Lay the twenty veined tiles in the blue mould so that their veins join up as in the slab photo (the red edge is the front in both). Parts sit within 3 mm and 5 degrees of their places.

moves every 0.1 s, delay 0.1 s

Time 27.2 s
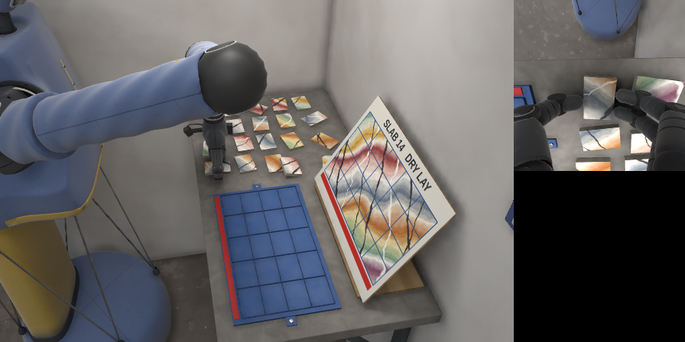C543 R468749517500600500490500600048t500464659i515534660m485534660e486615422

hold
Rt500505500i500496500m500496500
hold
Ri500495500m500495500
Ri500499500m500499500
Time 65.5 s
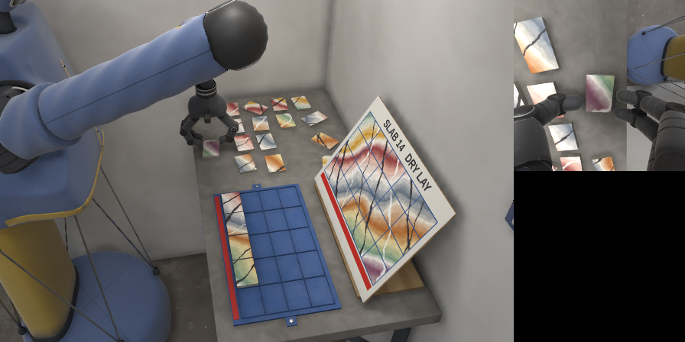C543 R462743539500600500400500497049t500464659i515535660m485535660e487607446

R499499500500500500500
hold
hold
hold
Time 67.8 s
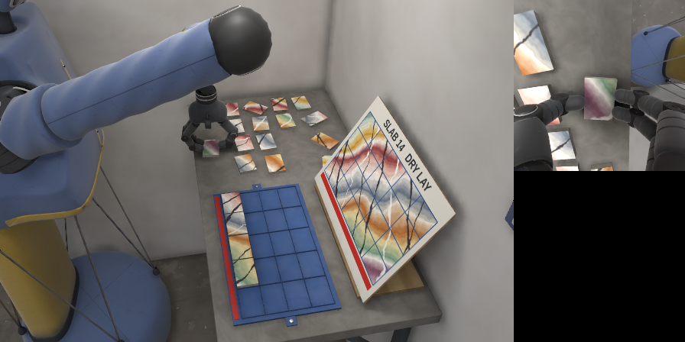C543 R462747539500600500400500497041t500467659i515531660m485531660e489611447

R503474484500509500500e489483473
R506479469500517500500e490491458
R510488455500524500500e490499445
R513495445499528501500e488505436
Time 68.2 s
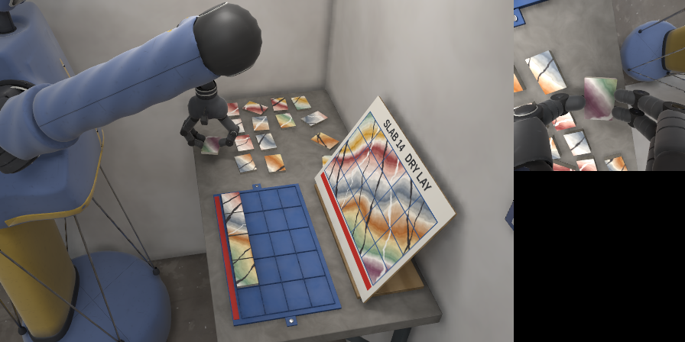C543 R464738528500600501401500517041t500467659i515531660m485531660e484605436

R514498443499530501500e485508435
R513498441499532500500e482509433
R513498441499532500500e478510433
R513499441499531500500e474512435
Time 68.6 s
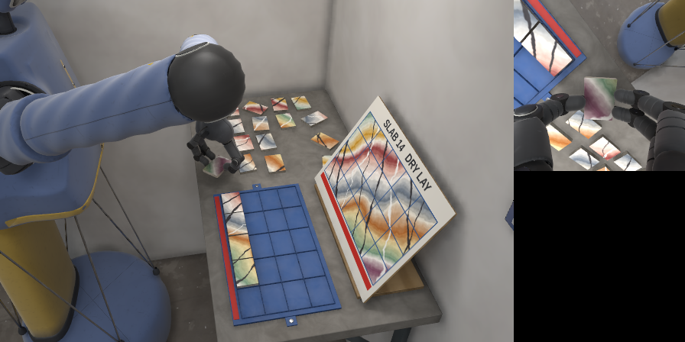C543 R469738503500600501419499559041t500467659i515531660m485531660e477608407

R514499440499532500500e470513436
R514498440499532500500e467514438
R513499440499532500500e465517442
R513499440499532500500e462518444
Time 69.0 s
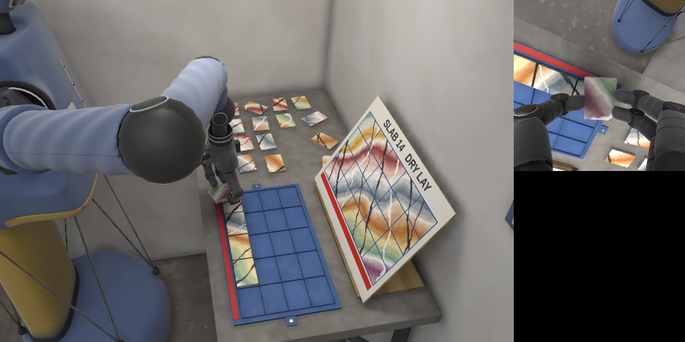C543 R475738476499600501456499590041t500467659i515531660m485531660e464613379

R514498441498531500500e462519448
R514498440498532499500e460521451
R514498441498532499500e460522455
R514498441499531500500e460522460
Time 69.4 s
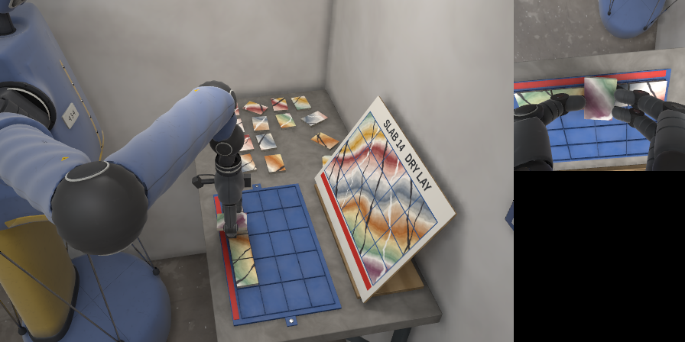C543 R481738450500600501503499600041t500467659i515531660m485531660e446621355

R514498441499531500500e461523464
R514498440498532500500e461523466
R513498441498532500500e465525472
R513498446498531500500e469523476
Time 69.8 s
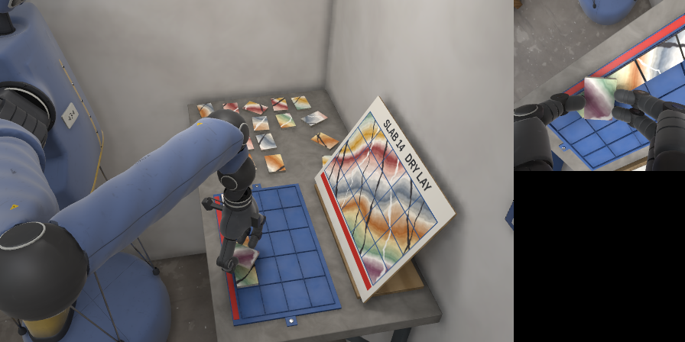C543 R487738423499600502549499587041t500467659i515531660m485531660e428631338

R512498452498531499500e474518482
R509499462498532499500e479508488
R506500475498531500500e489504494
R504503485498529500500e495504497
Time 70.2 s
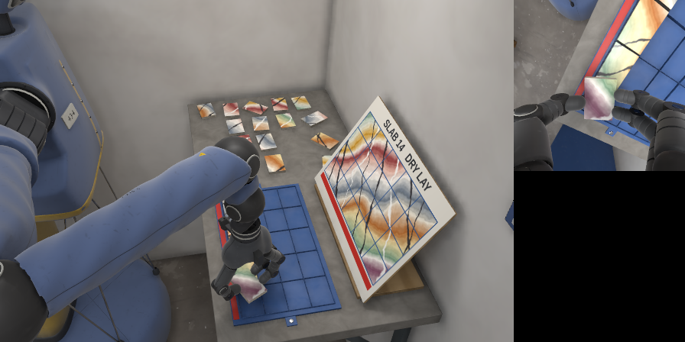C543 R491739404500600501584499554041t500467659i515531660m485531660e416639330

R502507494499525500500e498505498
R500507498499520499500e499504499
R499506500499514499500e500504499
R499503501500508500500
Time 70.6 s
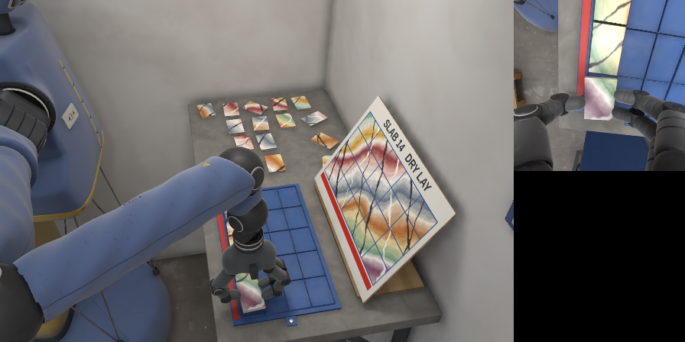C543 R492742401500600500598500522041t500467659i515531660m485531660e414640329

R499501501500503500500
hold
hold
hold
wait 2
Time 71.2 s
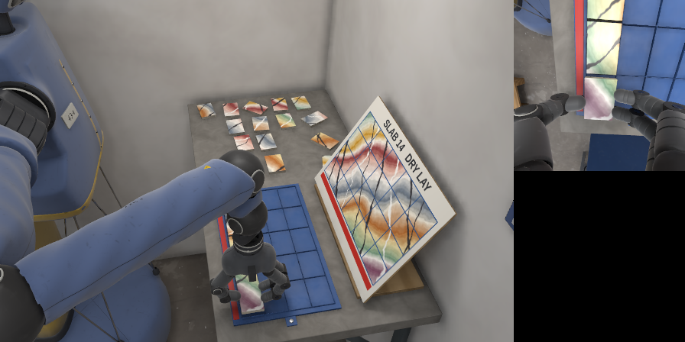C543 R492743401500600500598500517041t500467659i515531660m485531660e414641329

R500501502
R500504502
R499506501
R498506501
R498504501
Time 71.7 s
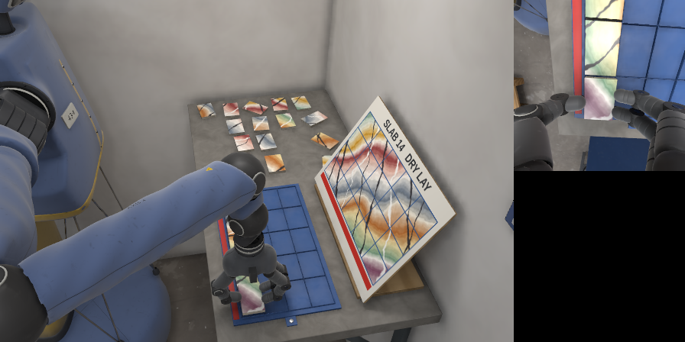C543 R492745401500600500598500517041t500467659i515531660m485531660e415641329

R499502501
hold
hold
hold
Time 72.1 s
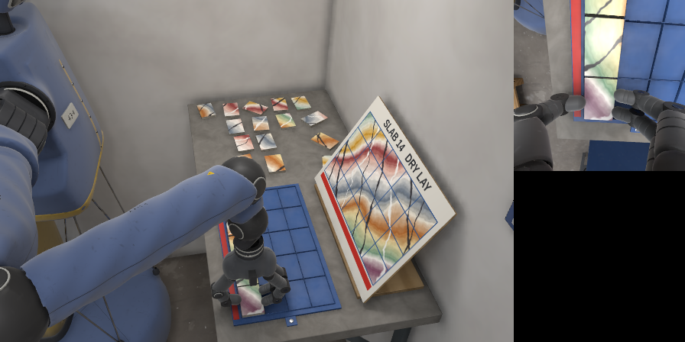C543 R492747401500600500598500517041t500467659i515531660m485531660e416642329

Rt500507496i500496499m500495498
Rt500502499i500499500m500498500
Rt500499500i500501500m500501500
Rt500497500i500502500m500502500
Rt500496500i500504500m500504500
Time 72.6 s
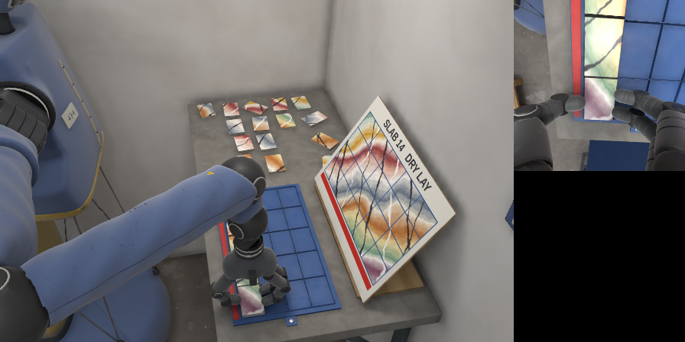C543 R492747401500600500598500517042t500467659i515531660m485531660e415642329

Ri500503500m500503500
hold
hold
R499498501
R499492501
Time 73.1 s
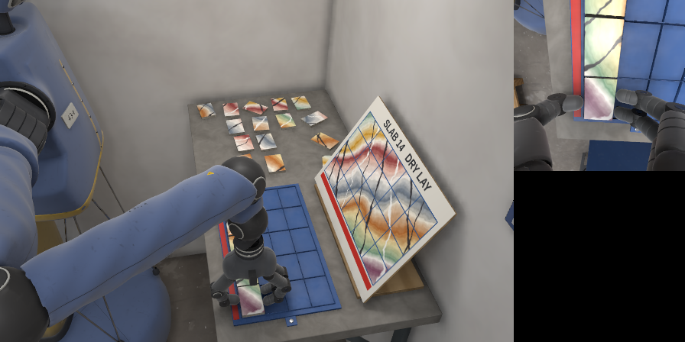C543 R492747401500600500598500517049t500464659i515535660m485535660e415642329

R499486502500499500500
R500480509500496500500
R501478519500493500500
R503483535499487500500e522478516
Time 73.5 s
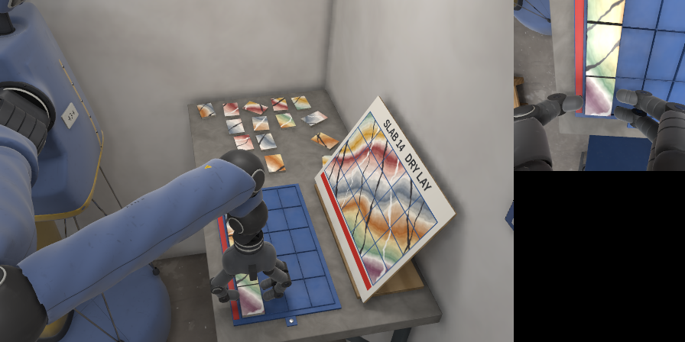C543 R492742403500600500598500520049t500464659i515535660m485535660e416640330

R504492548499481500500e533475524
R506496558500477500500e539475530
R506498561501476500500e541479533
R506498563501475500500e542479537
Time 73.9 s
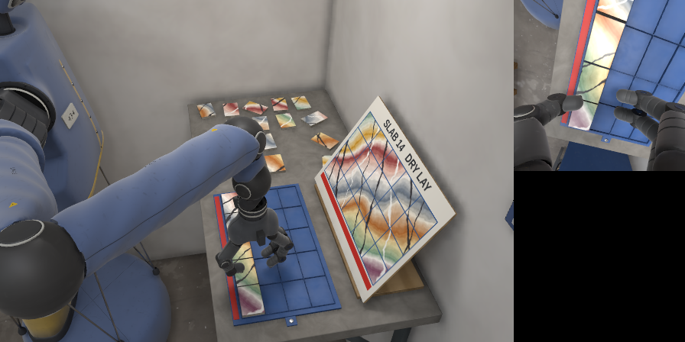C543 R495738422500600499590500545049t500464659i515535660m485535660e430629340

R506499563501475500500e542482539
R506498564501475500500e541485542
R506498564501475500500e539486543
R506499564501475500500e538488546
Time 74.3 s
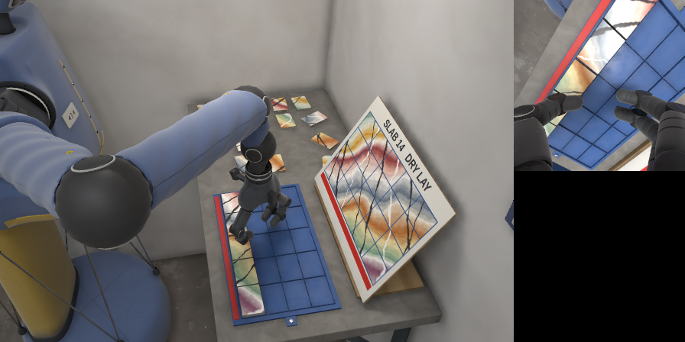C543 R498738448500600499567501574049t500464659i515535660m485535660e449619359

R506499563502476500500e535490547
R506499564502475500500e533492549
R506498563501475499500e530493550
R506498563501475499500e528495552
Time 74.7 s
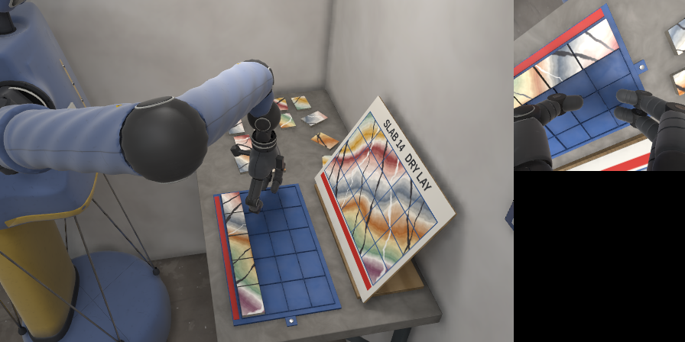C543 R501738476499600499534501594049t500464659i515535660m485535660e466612382

R505498563501475500500e526497552
R506498563501475500500e523496554
R506499563501476500500e520496555
R505499564501475500500e518497557
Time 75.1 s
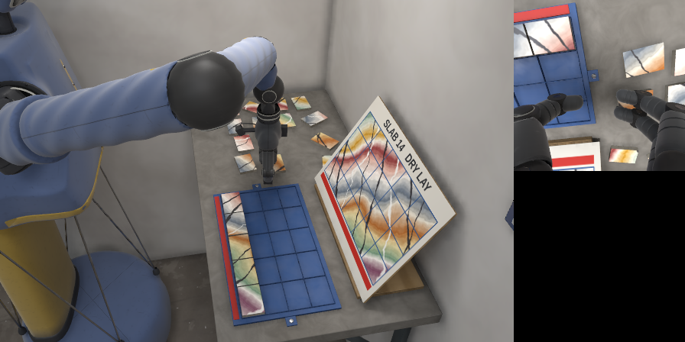C543 R505738503500600499497501600049t500464659i515535660m485535660e478609408

R506499563501475499500e515498556
R506498563501476499500e512500556
R506498563501476499500e509500557
R506499562501476499500e506500557
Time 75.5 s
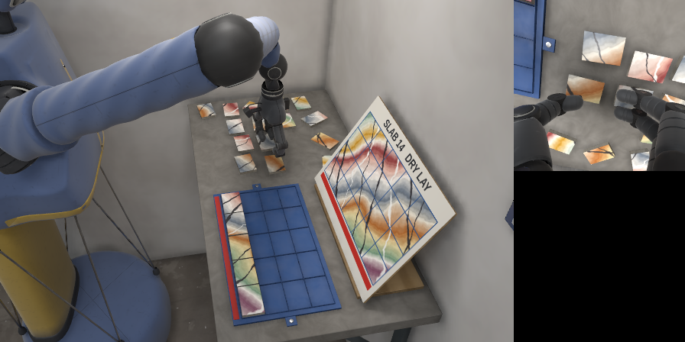C543 R508738531499600499460500592049t500464659i515535660m485535660e485607435

R505499562501475500500e503500558
R505499562501475500500e500501559
R506499562501475499500e497502560
R506499562501476499500e495503560
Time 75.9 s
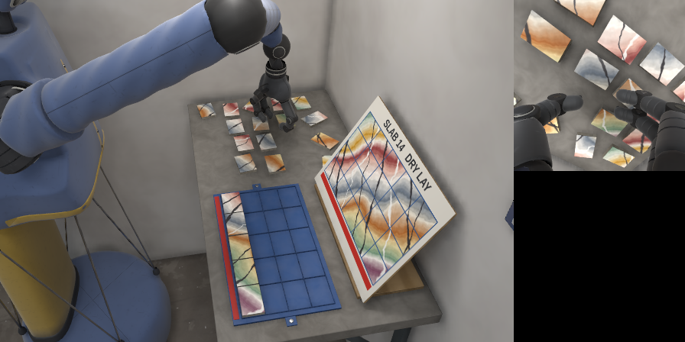C543 R511738558499600499429500570049t500464659i515535660m485535660e486606461

R505498562501476499500e492504560
R505498558501475499500e489503556
R504499551501475499500e488504551
R504500538501476499500e489503539
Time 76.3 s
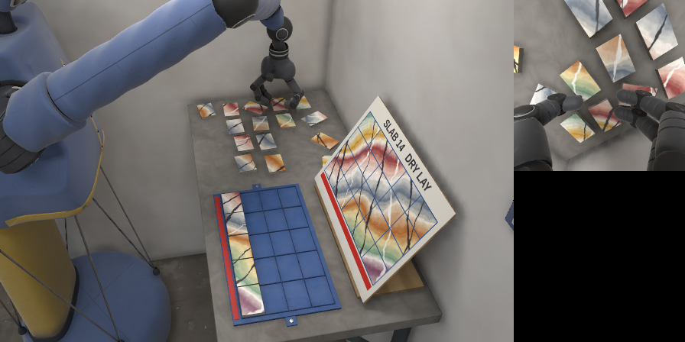C543 R514738584499600499408499539049t500464659i515535660m485535660e483606488

R502502528501476499500e490502530
R501505515501478499500e493501519
R500507507501480499500
R500508502501484499500
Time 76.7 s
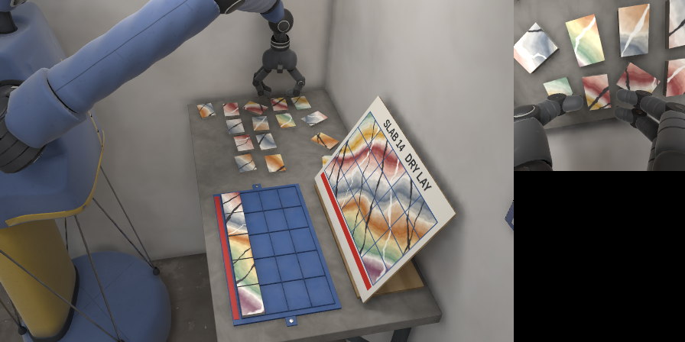C543 R516740597499600499400499504049t500464659i515535660m485535660e478606503

R500507500501489499500e505509500
R500505500501494500500e509513497
R499502499500497500500e508512497
R499500499
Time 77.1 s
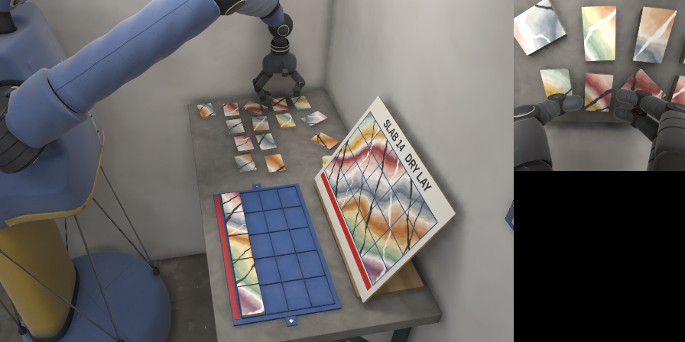C543 R516743598499600500401499486049t500464659i515535660m485535660e479609503

hold
hold
hold
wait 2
R500505500500502500500
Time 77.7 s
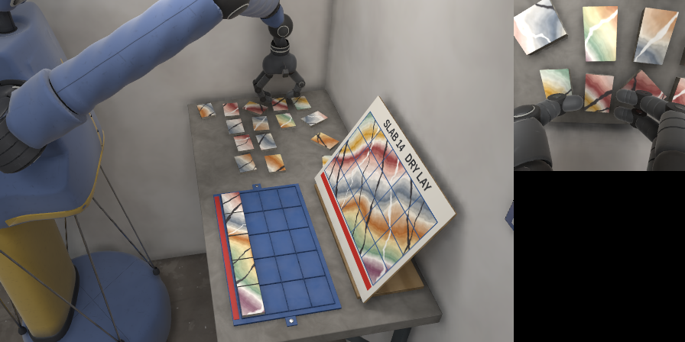C543 R516743598500600500401500485049t500464659i515535660m485535660e480610503

R501511500500503500500
R501513500
R500510500
hold
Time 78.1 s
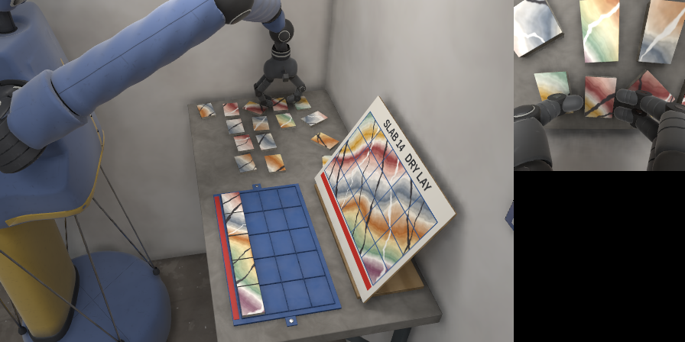C543 R517748598499600500401499487049t500464659i515535660m485535660e481613503

R499500500
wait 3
Rt500504500i500496500m500496500
Rt500505500i500495500m500495500
Ri500495500
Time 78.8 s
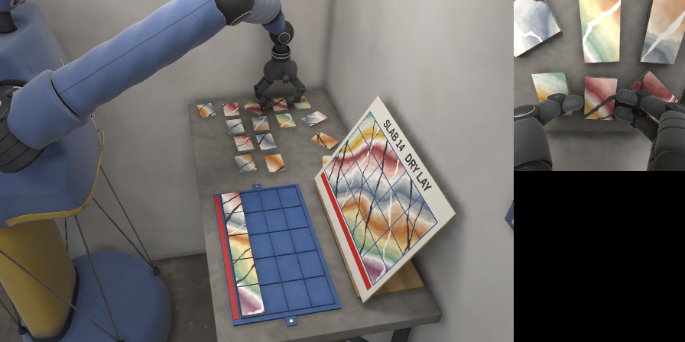C543 R517749598500600500401500487048t500464659i515534660m485534660e481614503

Rt500505500i500495500m500495500
Rt500502499i500499499m500499499
Rt500505497i500497498m500497498
Rt500508496i500494497m500494497
hold
R499498500t500509497
R499493500
